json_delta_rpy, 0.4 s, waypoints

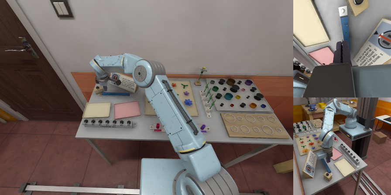R 583 460 88, 6 11 -99, 100 5 7, 2. Base. Camera 17 186 697, 63 1 -77, 2 -100 0

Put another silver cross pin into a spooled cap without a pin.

{"arm": {"position": {"x": -90.7, "y": 13.7, "z": 19.2}, "rotation": {"roll": -27.6, "pitch": -15.8, "yaw": 26.8}, "grip": 0.00}, "base": {"forward": 0.1, "left": 0.2, "turn_left": 0.0}}
